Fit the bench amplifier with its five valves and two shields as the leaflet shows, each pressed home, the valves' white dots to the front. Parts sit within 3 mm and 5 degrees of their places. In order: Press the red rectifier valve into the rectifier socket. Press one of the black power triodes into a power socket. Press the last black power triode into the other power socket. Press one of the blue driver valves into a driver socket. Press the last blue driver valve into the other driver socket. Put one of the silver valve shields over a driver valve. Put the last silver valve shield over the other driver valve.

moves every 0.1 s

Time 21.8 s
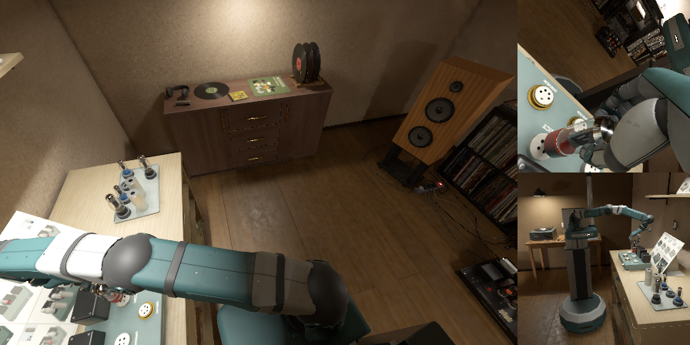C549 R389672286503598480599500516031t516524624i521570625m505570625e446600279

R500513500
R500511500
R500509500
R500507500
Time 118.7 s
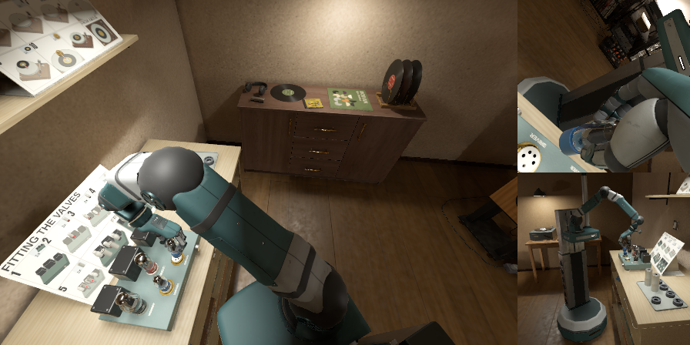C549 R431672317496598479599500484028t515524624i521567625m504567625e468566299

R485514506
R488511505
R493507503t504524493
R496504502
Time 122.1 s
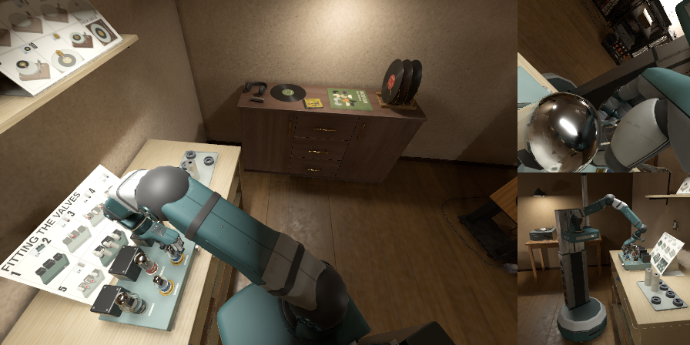C549 R425688320497598481598499482028t514525624i521568625m504567625e460579302

R500498500
hold
R500501501
R500503501
hold
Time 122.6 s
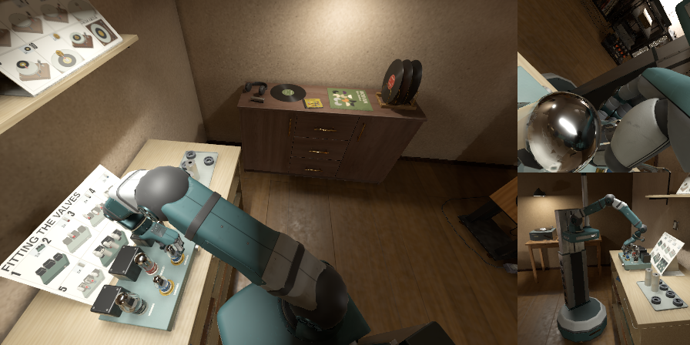C549 R425688320497598481598499482028t514524624i521568625m504567625e459579302

hold
R500500500
hold
hold
hold
R500500500500500500500
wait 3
Rt502516496i500488497m501494498
Rt501505499i500497499m500498499
Rt500499500i500501500m500501500
Rt500497500i499503500m500503500
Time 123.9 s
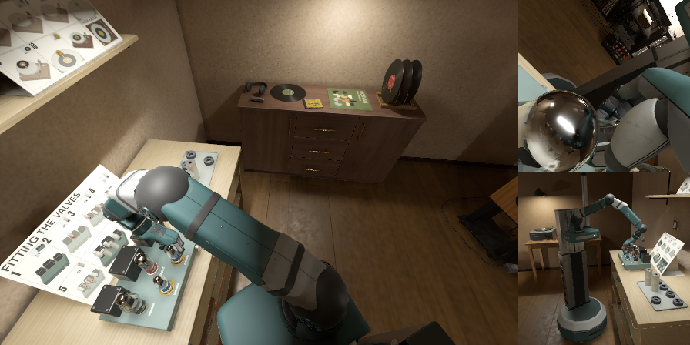C549 R425688319497598481598499482031t514523624i521570626m504569625e460579302

Rt500495500i499505500m500506500
Rt500494500i500507500m500508500
Rt501496500i500505500m500505500
Rt501499500i500502500
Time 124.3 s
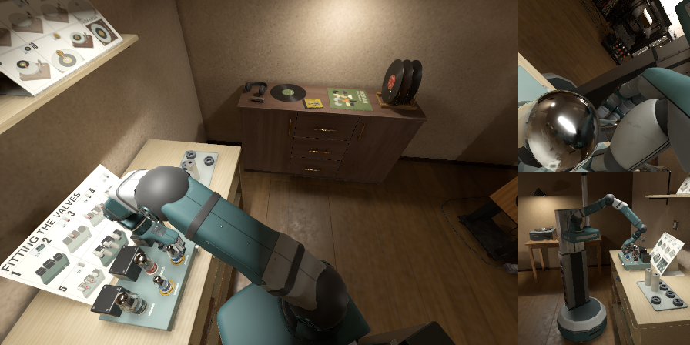C549 R425688319497598481598499482043t514518624i521576626m504576625e460579302

R500497500
R500488500i500499500
R500476501
R500460502500499501500
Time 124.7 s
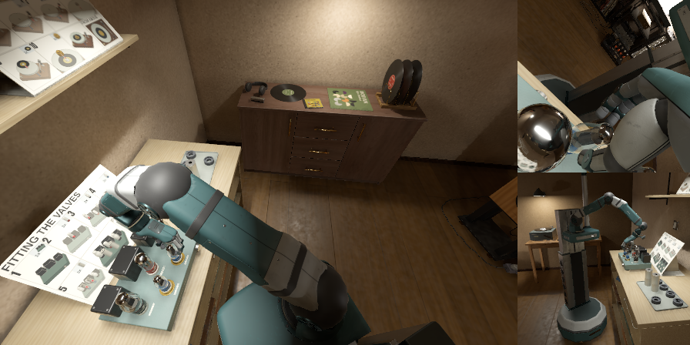C549 R425681320497598481598500482042t515518624i521575626m504576625e461576302

R501449505498498503500t500493500i500507500m500507500
R501451514495493509500t500490500i500510500m500510500
R501461525492487515500i500509500
R500475535491481521500
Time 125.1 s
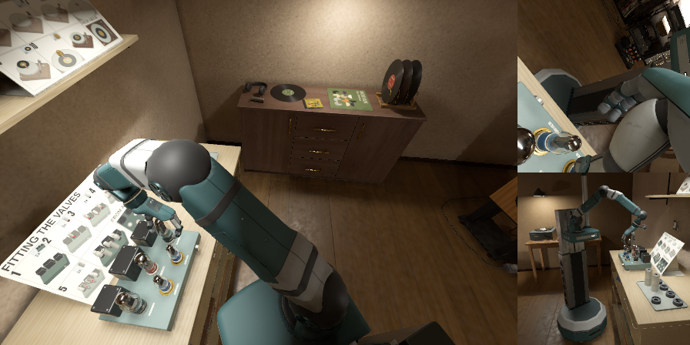C549 R424661327483594471599516495060t515509624i521585626m504585625e471563302

R500486542493476525500
R499496544495472526500
R498503544499470525500
R497508542502468523500
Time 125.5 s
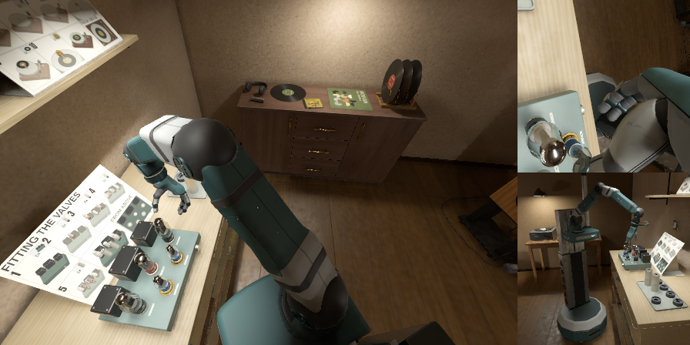C549 R424660346466582455580551532062t515508624i521585626m504585625e480558308

R496510541505467521500
R495513540508466519500
R495514538511465517500
R495514537513465514500
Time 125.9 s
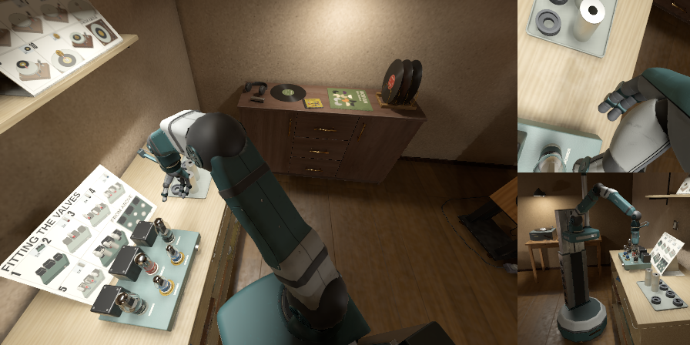C549 R422665363471580447537560571062t515508624i521585626m504585625e484560314

R495514536515465512500
R495514536517465509500
R495514534518465507500
R495513534520465505500
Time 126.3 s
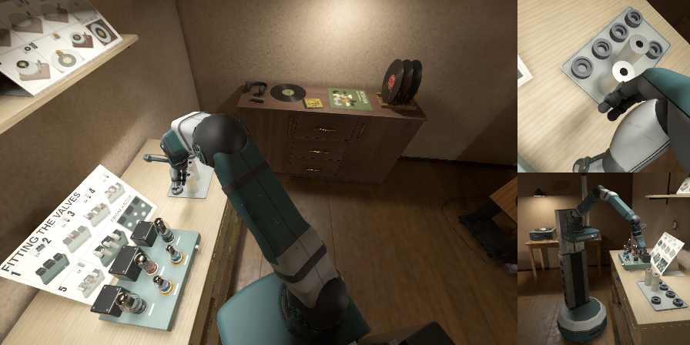C549 R421671378487589457487541590062t515508624i521585626m504585625e484564319

R495514532522466503500
R496513531523467501500
R496515533524469499500
R496517538524472498500
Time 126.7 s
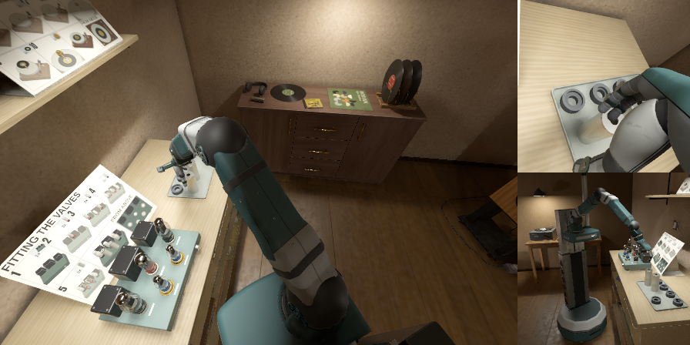C549 R419677394502599486444512582062t515508624i521586626m504586625e484569324

R496519541522476497500
R497517536515486497500
R497513527507495499500
R498507516503499500500
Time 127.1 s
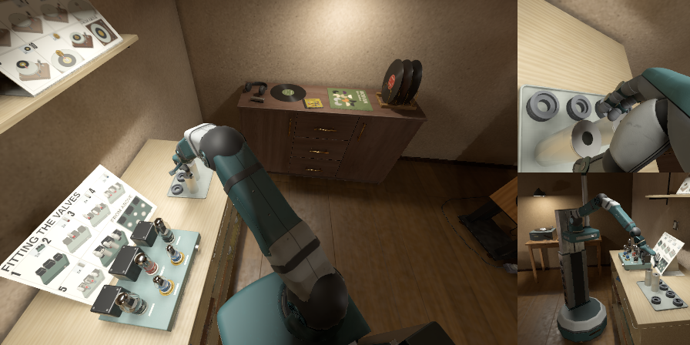C549 R418683408506600505430501572062t515508624i521586626m504586625e482578330

R500503507
R500501502
hold
hold
hold
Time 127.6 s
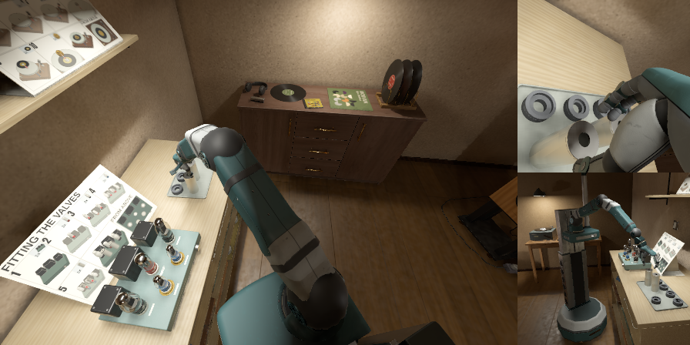C549 R418684409506600506430500572062t515508624i521586626m504586625e482580331

R501506500
R501513500
R500520500
R500524500
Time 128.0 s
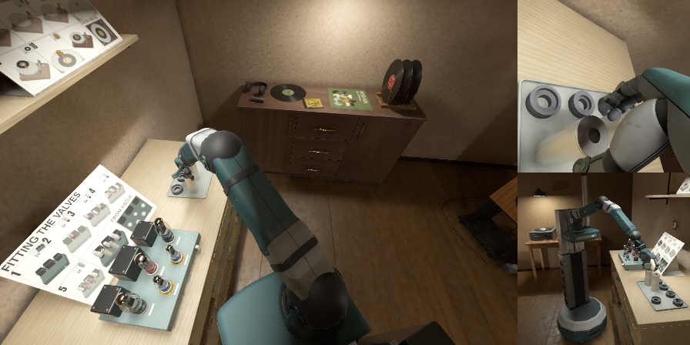C549 R418690409506600506430500572062t515508624i521586626m504586625e481583332

R500522500
R500517500t500507500i500496500m500495500
R500512500
R500509500i500496500m500495500
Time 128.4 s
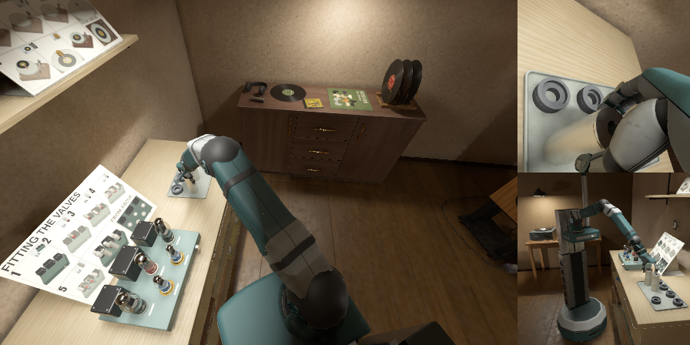C549 R418697409506600506430500572053t515514624i521582626m504581625e480588334

R500505500t500504500i500495500m500495500
Rt500504500i500495500m500495500
Ri500495500m500495500
Rt500504500i500494500m500495500
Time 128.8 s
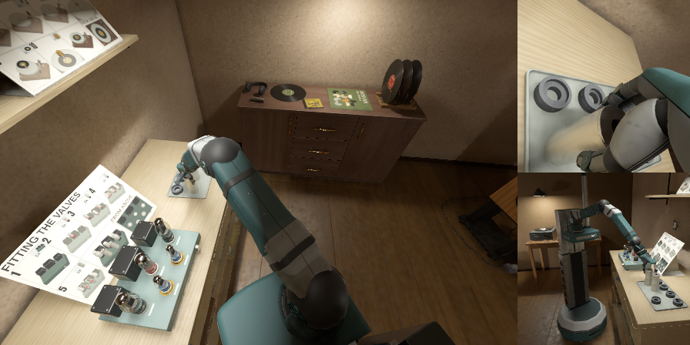C549 R418698409506600506430500572045t515516624i521577626m504576626e480589334

Rt501500500i500499500m500499500
Rt501509499i500495499m500498499
Rt501519497i500490498m500495499
Rt501525495i500485497m501493498
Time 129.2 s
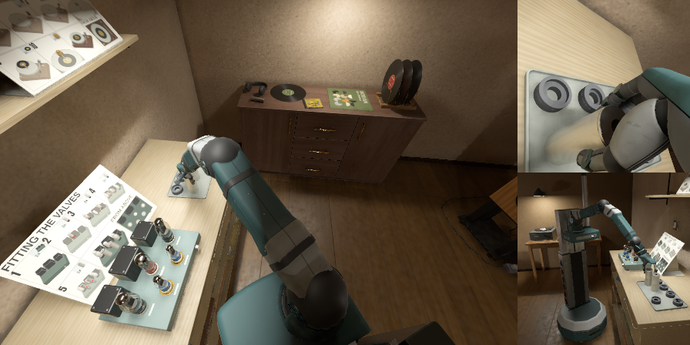C549 R418698409506600506430500572043t515518624i521576625m504576625e480589334

Rt501523495
Rt502524494i499483496m501490497
R500499500
R500492500
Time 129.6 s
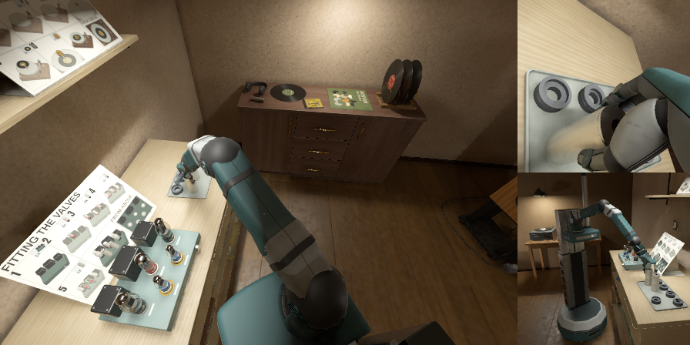C549 R418697409506600506430500572042t515518624i522575625m504575625e480589334

R500483500i499484497
R501470497500499500500
R501459492
R501451483500498500500
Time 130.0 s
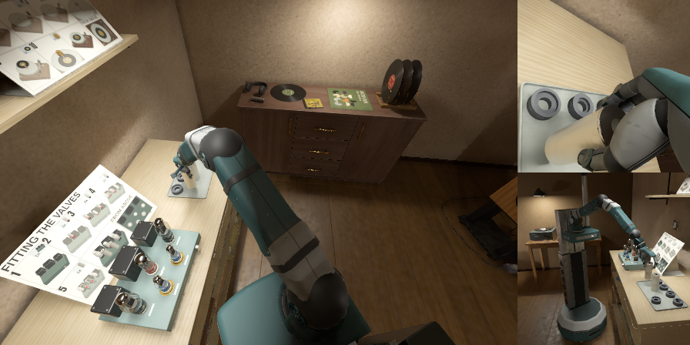C549 R419683407506600506430500571042t515518624i522575625m504575625e482580331

R501448473500497500500
R501450464500496500500
R501456456499495499500
R501462451499495499500
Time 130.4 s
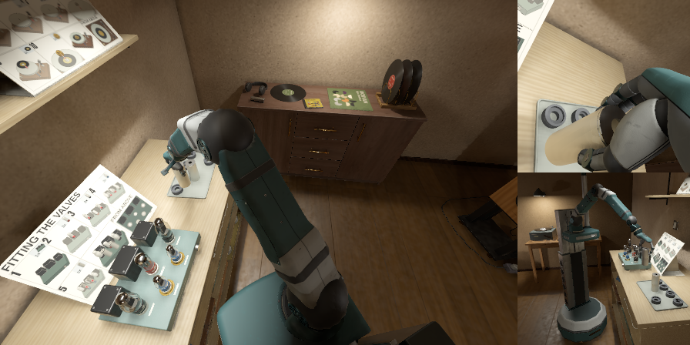C549 R419663391505600507425499567042t515519624i522575625m504575625e487561319

R501467448499494500500
R501471445499493500500
R501475442499492499500
R500478440499492499500
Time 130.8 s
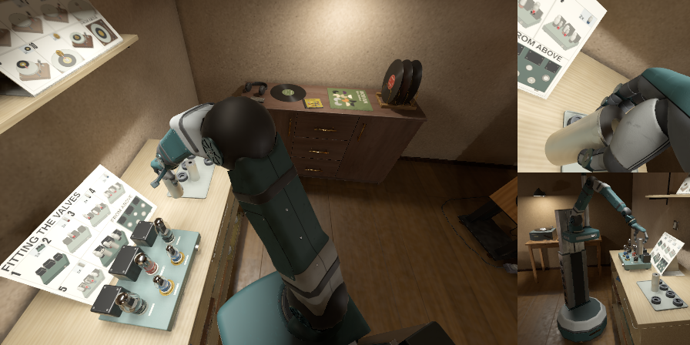C549 R420651367505600508419499558042t515518624i522575625m504575625e494547303

R500481439499491500500
R500483439499491500500
R501485438499490499500
R500486437499489499500
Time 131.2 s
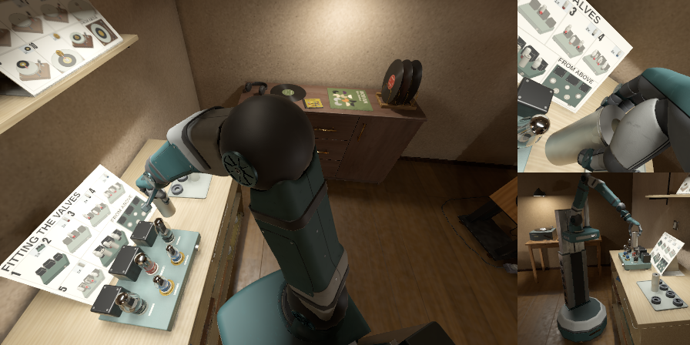C549 R421644342504600508411499546042t515518624i522575625m504575625e503539289

R500488436499488500500
R500490436499488500500
R500493435499487499500
R500499434499486499500
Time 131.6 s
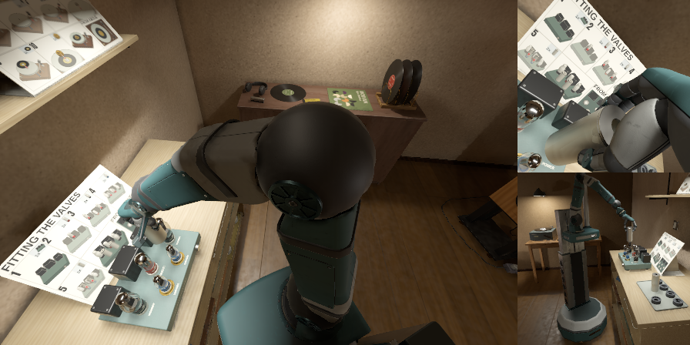C549 R421640316502600509404500529042t515519624i522575625m504575625e512534278

R500505435499486500500
R500515445499488500500
R500523457499490500500
R499525473499494500500
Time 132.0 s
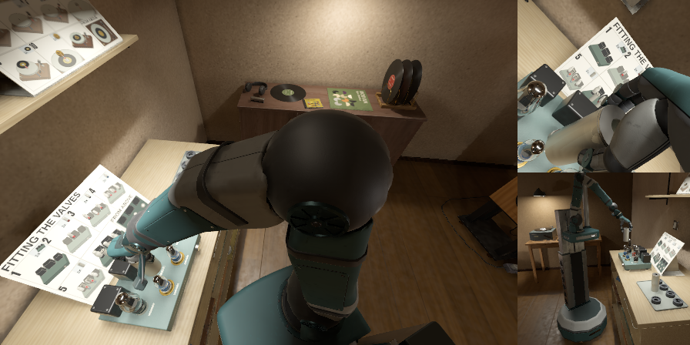C549 R422647296501600509401500514042t515518624i522575625m504575625e514534275

R499522485499497500500
R499514493
R500507496
Rt503524494m500491498
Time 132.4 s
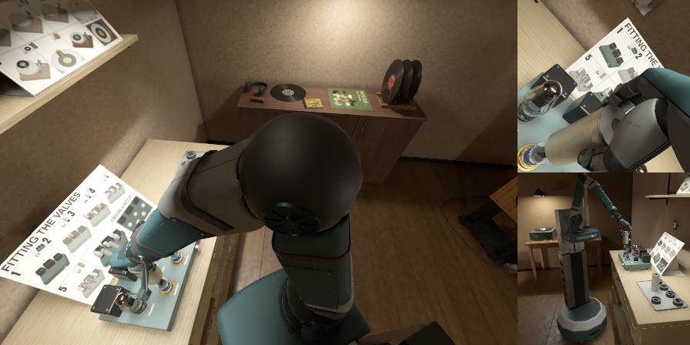C549 R422652293501600508401500512042t515519624i522575625m504575625e509535275

hold
hold
hold
R500508499
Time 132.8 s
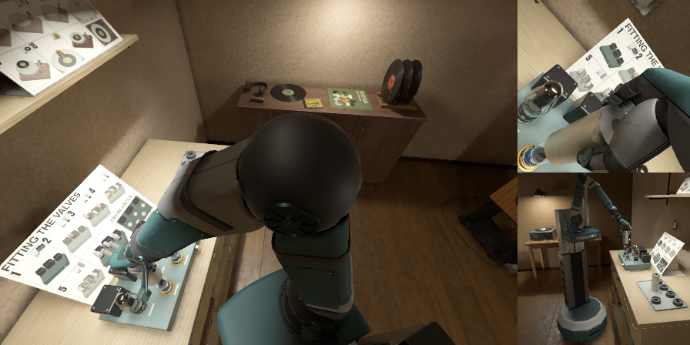C549 R422652293501600508401500512042t516519624i522575626m504575625e509535275

R500518499499501500500
R499529500
R499536500
R500539500
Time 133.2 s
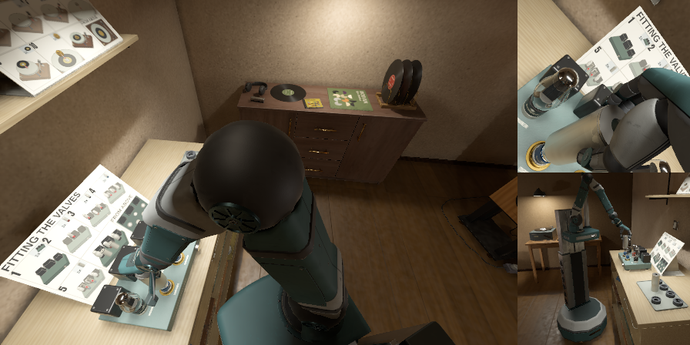C549 R421666293501600507401500513042t516519624i522575626m504575625e499538278

R500536500
R501527500
R501517500
R501509500
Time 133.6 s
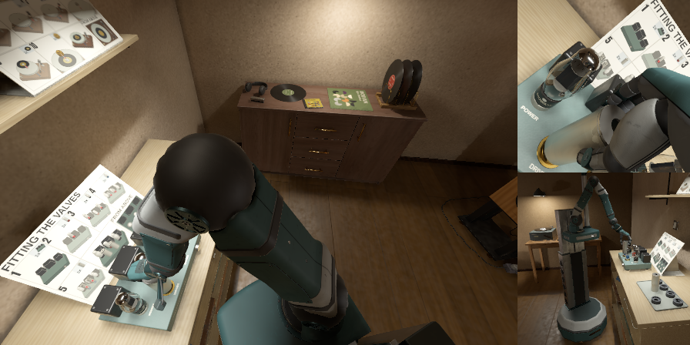C549 R422676293501600507401500513042t516519624i522575626m504575625e488544280

R500504500
hold
hold
hold
R500502501501499501500
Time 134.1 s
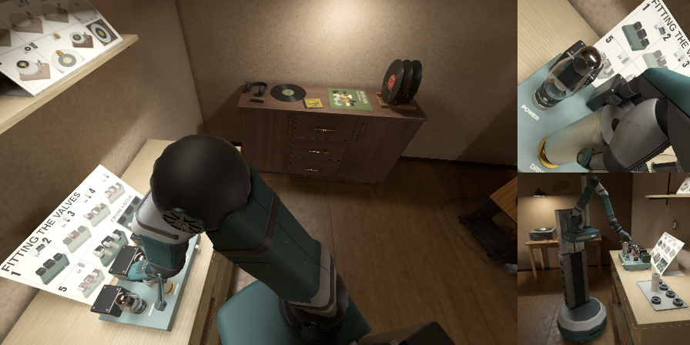C549 R421677293501600508401500513042t516519624i522575626m504575625e487544280

R500504501
R500506501
R501507500
R501506500
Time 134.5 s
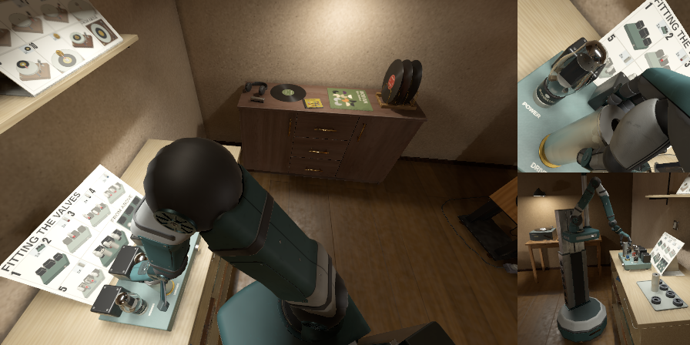C549 R422680293500600508401499512042t516519624i522575626m504575625e484546281

R500505500
R500504500
R500504500
R500505500t501524494
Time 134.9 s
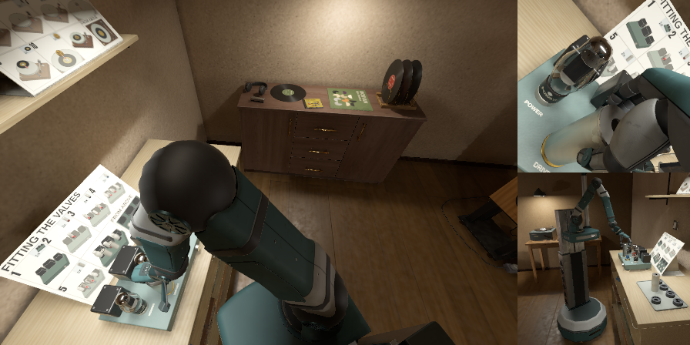C549 R422682293500600508401499512042t516519624i522575626m504575625e482547281

R500505500
R500504500
R500504500
hold
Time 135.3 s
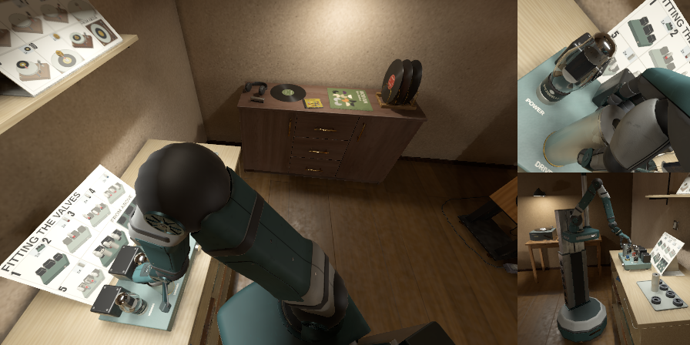C549 R421683293500600508401499512042t515519624i521575625m504575625e481548282

R500503500
R500501500
R500499500
R500498500
hold
R500498500
hold
R500499500
